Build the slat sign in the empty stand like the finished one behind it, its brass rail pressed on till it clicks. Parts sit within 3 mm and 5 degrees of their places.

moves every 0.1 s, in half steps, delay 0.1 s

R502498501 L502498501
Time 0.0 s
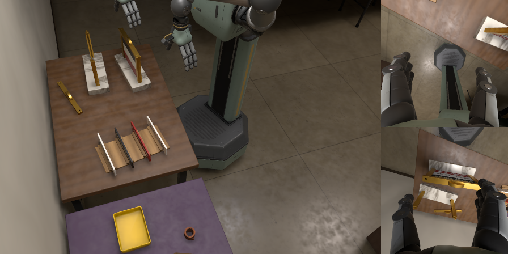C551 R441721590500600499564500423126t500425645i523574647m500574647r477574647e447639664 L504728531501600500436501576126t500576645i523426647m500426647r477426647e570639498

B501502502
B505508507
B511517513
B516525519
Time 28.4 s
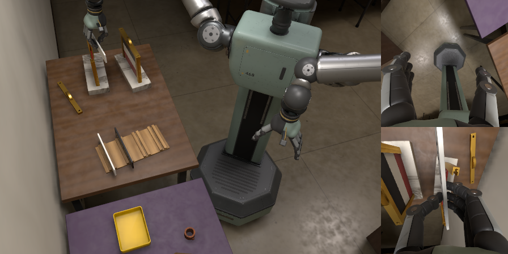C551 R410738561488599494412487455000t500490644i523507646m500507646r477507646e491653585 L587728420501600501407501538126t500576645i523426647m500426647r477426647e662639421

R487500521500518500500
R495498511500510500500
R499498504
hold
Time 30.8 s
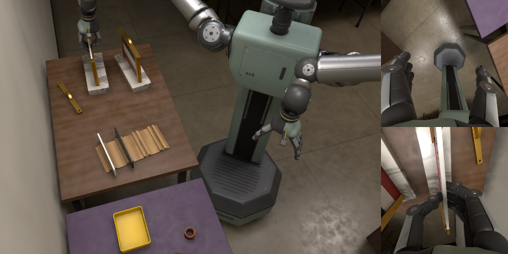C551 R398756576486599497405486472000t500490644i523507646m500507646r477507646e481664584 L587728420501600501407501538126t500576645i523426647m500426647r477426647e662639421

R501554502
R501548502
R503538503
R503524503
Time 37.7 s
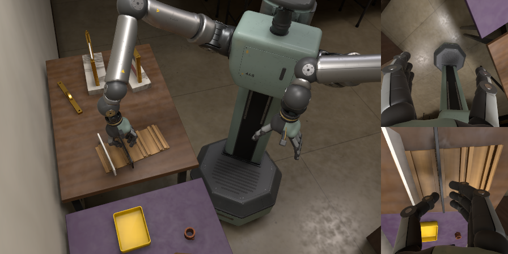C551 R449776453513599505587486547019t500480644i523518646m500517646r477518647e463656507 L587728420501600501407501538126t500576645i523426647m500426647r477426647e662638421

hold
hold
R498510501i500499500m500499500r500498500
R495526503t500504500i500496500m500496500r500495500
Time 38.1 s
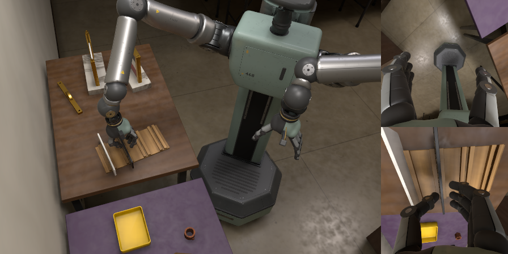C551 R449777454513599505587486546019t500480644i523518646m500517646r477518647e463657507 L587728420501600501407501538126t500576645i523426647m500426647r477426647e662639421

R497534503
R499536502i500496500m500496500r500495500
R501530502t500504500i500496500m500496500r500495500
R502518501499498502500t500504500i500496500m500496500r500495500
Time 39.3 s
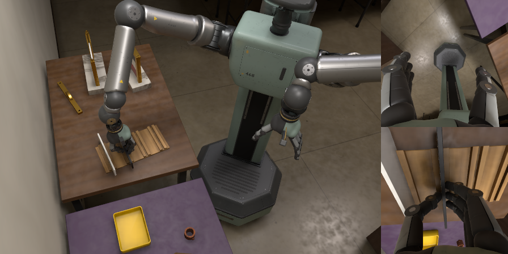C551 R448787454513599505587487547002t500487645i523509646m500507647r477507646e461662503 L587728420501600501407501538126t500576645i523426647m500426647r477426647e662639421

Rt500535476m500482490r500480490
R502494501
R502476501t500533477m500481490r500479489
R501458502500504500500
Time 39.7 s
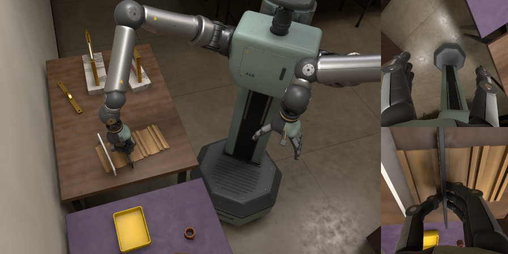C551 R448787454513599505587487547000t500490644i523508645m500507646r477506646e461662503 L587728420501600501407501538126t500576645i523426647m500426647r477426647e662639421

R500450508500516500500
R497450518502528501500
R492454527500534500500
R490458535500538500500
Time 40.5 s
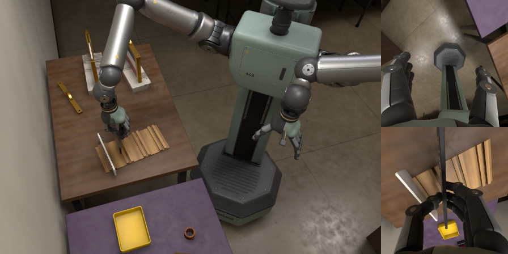C551 R444770463514599500599486509000t500490644i523508646m500507646r477506646e460656523 L587728420501600501407501538126t500576645i523426647m500426647r477426647e662639421

R486474548502538501500
R484476547502538501500
R484476547500538500500
R486474548500538500500
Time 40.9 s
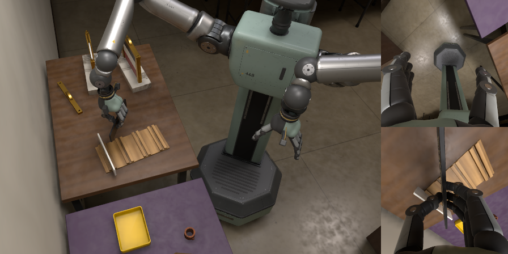C551 R441765473513599496597486480000t500490644i523508646m500507646r477506646e460658537 L587728420501600501407501538126t500576645i523426647m500426647r477426647e662639421

R486474548502538501500e513498548
R485476550501538502500e516494544
R485476550501538502500e516496544
R486474548500538500500e517494541
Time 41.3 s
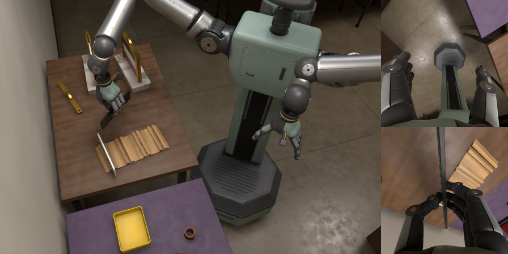C551 R437761482512599492589486456000t500490644i523508646m500507646r477506646e463658550 L587728420501600501407501538126t500576645i523426647m500426647r477426647e662639421

R486476548500538500500e520490537
R486476548500538500500
R488476548502538501500
R488476547502538501500
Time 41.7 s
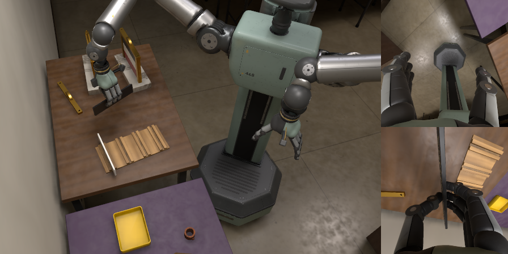C551 R433756493509599489570486430000t500490644i523508646m500507646r477506646e468656560 L587728420501600501407501538126t500576645i523426647m500426647r477426647e662639421

R486476546500538500500
R486476546500538500500
R486476548502538501500
R486476548502538501500
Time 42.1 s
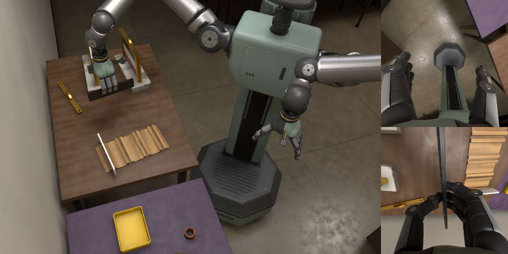C551 R430751503506599487547486413000t500490644i523508646m500507646r477506646e473655567 L587728420501600501407501538126t500576645i523426647m500426647r477426647e662639421

R486474546500538500500
R488474547500538500500
R488476547500538500500
R486476546500538500500
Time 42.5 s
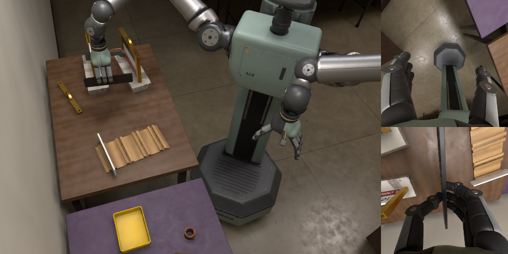C551 R426746513502599486520486403000t500490644i523508646m500507646r477506646e478653573 L587728420501600501407501538126t500576645i523426647m500426647r477426647e662639421

R486476546500538500500
R486476546500538500500
R488478547502538501500
R488478547502538501500
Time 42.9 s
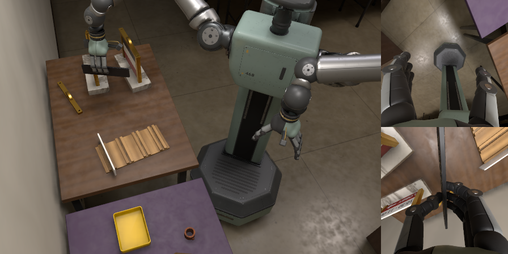C551 R422742523498599486491486401000t500490644i523508646m500507646r477506646e483652578 L587728420501600501407501538126t500576645i523426647m500426647r477426647e662639421

R486480548499536502500
R486482548499538502500t500532478r500478488
R485486550500538500500
R485488550500538500500e511496505
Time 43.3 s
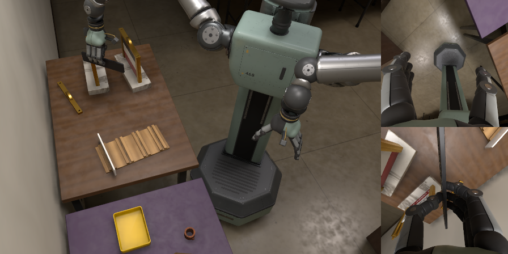C551 R418738534494599487463486408000t500490644i523508646m500507646r477506646e486652581 L587728420501600501407501538126t500576645i523426647m500426647r477426647e662639421

R486490548500538500500
R486492548500538500500
R485494550500538500500
R485498550500538500500
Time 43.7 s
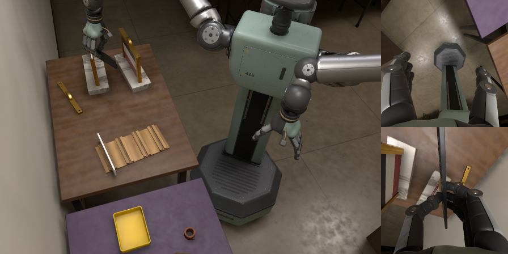C551 R415736543492599489441486420000t500490644i523508646m500507646r477506646e489652583 L587728420501600501407501538126t500576645i523426647m500426647r477426647e662639421

R487500550502538501500
R485502550501538502500
R485502550499538502500
R486502548500536500500
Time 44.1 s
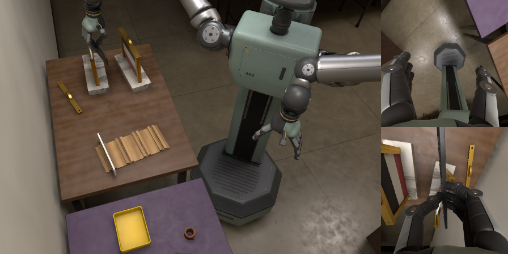C551 R410737555489599493418487444000t500490644i523508646m500507646r477506646e489653585 L587728420501600501407501538126t500576645i523426647m500426647r477426647e662639421

R487504544500532500500
R490502535500528500500
R495500524500520500500
R500500515502510501500
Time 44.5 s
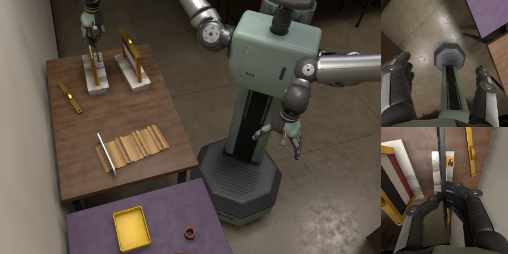C551 R407738565488599496407487466000t500490644i523508646m500507646r477506646e488655585 L587728420501600501407501538126t500576645i523426647m500426647r477426647e662639421

hold
hold
R502496501
hold
R499498502
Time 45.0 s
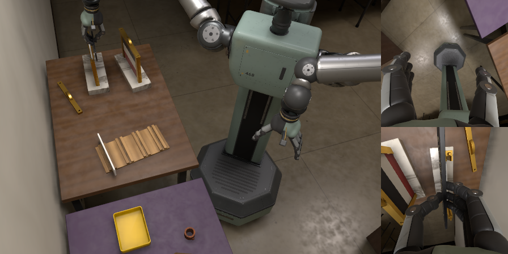C551 R406738566487599497405487470000t500490644i523508646m500507646r477506646e488656585 L587728420501600501407501538126t500576645i523426647m500426647r477426647e662639421

R490500514
R477500527502500501500
R468502536504498499500
R465504540504498499500
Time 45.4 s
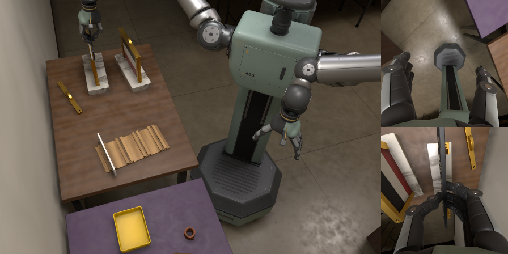C551 R403739570487599498406487470000t500490644i523508646m500507646r477506646e486656584 L587728420501600501407501538126t500576645i523426647m500426647r477426647e662639421

R477512529504498499500
R489518516
R498518508
R503518505
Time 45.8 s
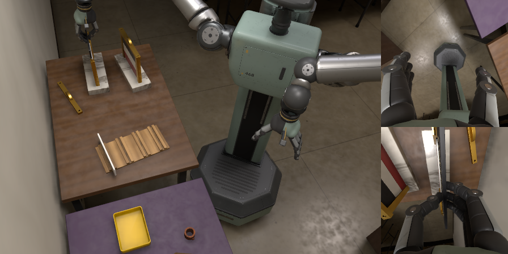C551 R398742576488599501406489468000t500490644i523508646m500507646r477506646e481658580 L587728420501600501407501538126t500576645i523426647m500426647r477426647e662639421

R504518501t500532479m500480489
R502518501
R501518502
R504518501
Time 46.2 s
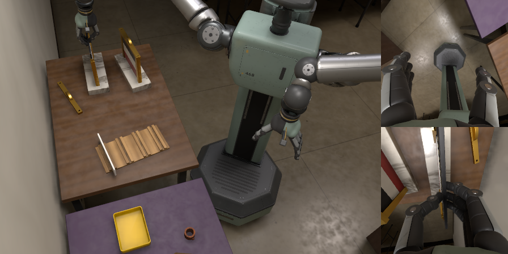C551 R398747576488599501406489468000t500490644i523507646m500507646r477506646e480660581 L587728420501600501407501538126t500576645i523426647m500426647r477426647e662639421

R504518501
R502518501
R502526501
R502534501
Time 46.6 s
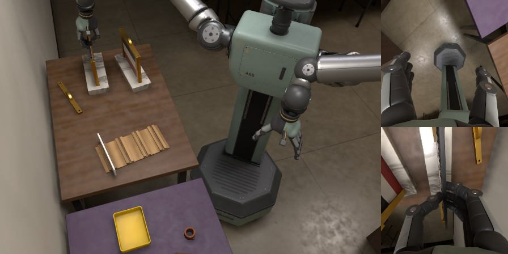C551 R398751576488599501406489468000t500490644i523507646m500507646r477506646e480662582 L587728420501600501407501538126t500576645i523426647m500426647r477426647e662639421

R502534501
R502526501
R502512501
R502502501
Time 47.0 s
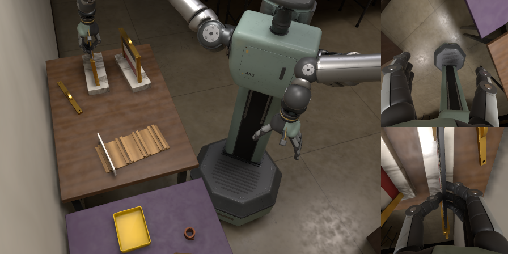C551 R398758576488599500406489468000t500490644i523507645m500507646r477506646e479665583 L587728420501600501407501538126t500576645i523426647m500426647r477426647e662639421

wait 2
Rt500517491i500491496m500490495r500488494
R502498501t500501500i500499500m500499500r500499500
Rt500499500i500501500m500501500r500501500
hold
Rt500500499i500501500m500501500r500501500
R502496501i500501500m500501500r500501500
R502480501t500496500i500505500m500505500r500505500
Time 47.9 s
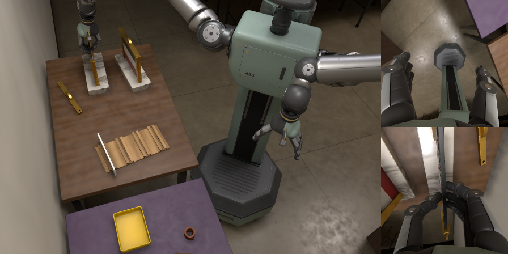C551 R398758576488599501406489468003t500487644i523509646m500508646r477508647e479665583 L587728420501600501407501538126t500576645i523426647m500426647r477426647e662639421

R502460501t500490500i500510500m500511500r500512500
R502434499500498500500t500486500i500511500m500512500r500513500
R499420489500494500500t500489501i500509501
R485444460498490499500t500495501
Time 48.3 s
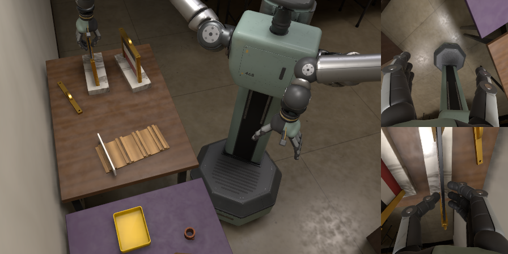C551 R397750576488599501406489467019t500480644i523517646m500516646r477516647e480662582 L587728420501600501407501538126t500576645i523426647m500426647r477426647e662639421

R470484433499488498500t500500501
R461524422499486498500t500502500m500501500
R460548423499486498500
R463556428499486498500
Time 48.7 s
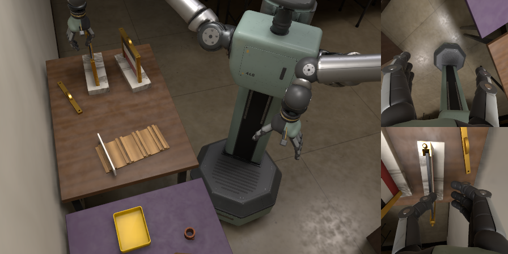C551 R391745563489599499409490459028t500475645i523521647m500521646r477521647e473661573 L588728420501600501407501538126t500576645i523426647m500426647r477426647e662639421

R465556427498486499500
R466556425498486499500
R467556428498488499500
R473552442498490499500
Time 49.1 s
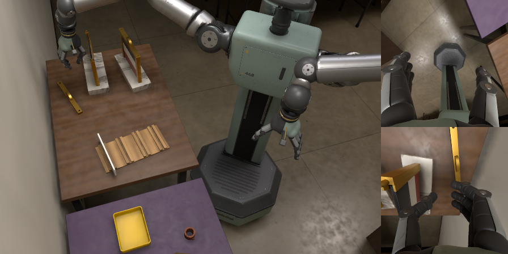C551 R383758547491600497414491450027t500476645i523521647m500521646r477522647e462670562 L587728420501600500407501538126t500576645i523426647m500426647r477426647e662639421

R480542456498490499500
R484536462498492499500
R487544467498492499500
R490560472499492502500
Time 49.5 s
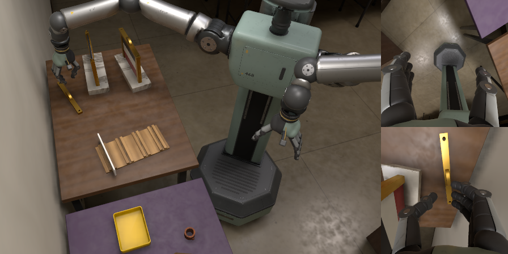C551 R377769535493600496418492444027t500476645i523521647m500521646r477522647e455679552 L587728420501600500407501538126t500576645i523426647m500426647r477426647e662639421

R493560481499494502500
R498544493
R502522501
hold
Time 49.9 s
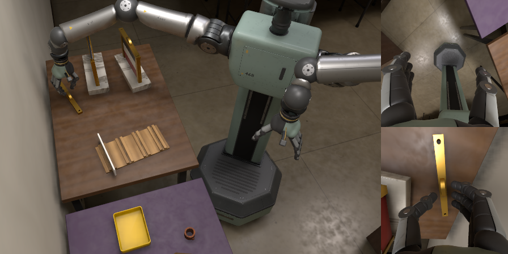C551 R375781531493600495420492440027t500476645i523521647m500521646r477522647e453685547 L587728420501600501407501538126t500576645i523426647m500426647r477426647e662639421

hold
R504498501
hold
hold
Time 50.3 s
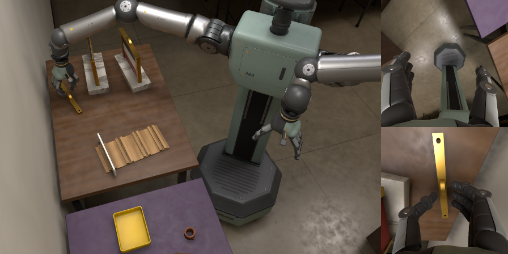C551 R375782531493600495420491441027t500476645i523521647m500521646r477522647e453686547 L587728420501600501407501538126t500576645i523426647m500426647r477426647e662639421

R501508504t500503500i500496500m500497500r500496500
R498522506502498501500t500505500i500495500m500495500r500495500
R498532506i500495500r500495500
R499532504t500505500i500495500m500495500r500495500
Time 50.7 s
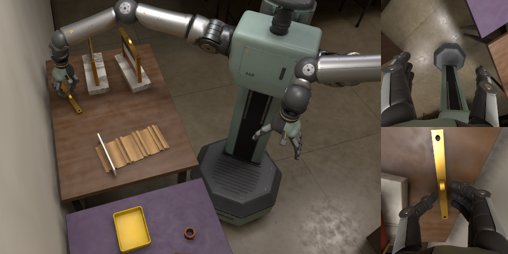C551 R375784532493600495420491440025t500477645i523520647m500521646r477520647e452687545 L587728420501600501407501538126t500576645i523426647m500426647r477426647e662639421

R503526503t500505500i500495500m500495500r500495500
R504516501t500505500i500495500r500495500
R504506501t500499500i500495500m500495500r500495500
Rt500499500i500495500m500495500r500495500
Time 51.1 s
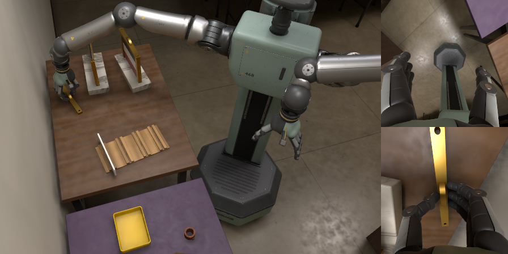C551 R374791532493600496421492440013t500483645i523514647m500514646r477514647e451689544 L587728420501600501407501538126t500576645i523426647m500426647r477426647e662639421

Ri500494500m500495500r500495500
Ri500499500m500495500r500494500
Rm500495500r500494499
Rt500508498i500495498m500497499r500496498
